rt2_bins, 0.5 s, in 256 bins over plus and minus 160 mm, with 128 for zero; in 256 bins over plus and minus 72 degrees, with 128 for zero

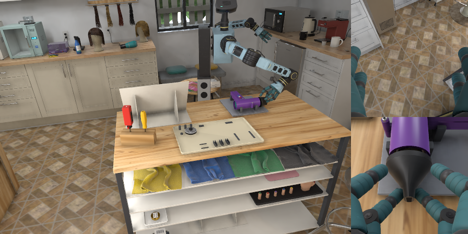R 295 -477 76, -72 -20 -67, -27 96 1, 50, tips 18 -33 131, 19 33 131, -19 13 133, -19 -14 133. L 463 276 315, 75 -25 -61, -32 -95 0, 112, tips 19 66 131, 19 -66 131, -19 -66 131, -19 66 131. Base. Camera -128 -2099 793, -10 88 -46, 99 9 -6

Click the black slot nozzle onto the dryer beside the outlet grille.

0 122 127 128 127 129 127 140 128 128 128 128 128 128 128 128 128 128 128 128 128 128 128 128 128 128 0 128 128 128 128 128 128 128 128 128 128 128 128 128 128 128
